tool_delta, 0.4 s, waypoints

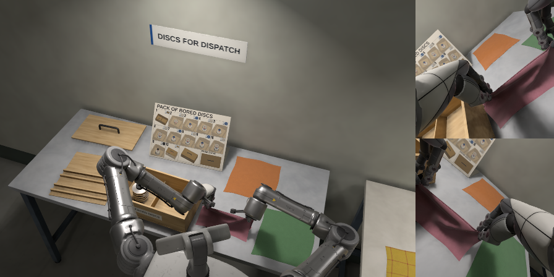R 218 1431 1026, 0 100 0, 21 0 98, 0, tips 17 39 135, 27 53 135, 8 57 137, -11 52 132. L 33 1430 1093, 1 100 0, -45 0 -89, 0, tips 17 -40 135, 26 -52 135, 9 -54 136, -11 -51 132. Base. Camera 1539, 1 68 73, 100 -2 0

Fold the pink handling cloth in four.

R499494469500500499500t504533486i493484492m498488494r500500500 L501508469500500500500t504469486i494516492m497511494r500499500 B500500500
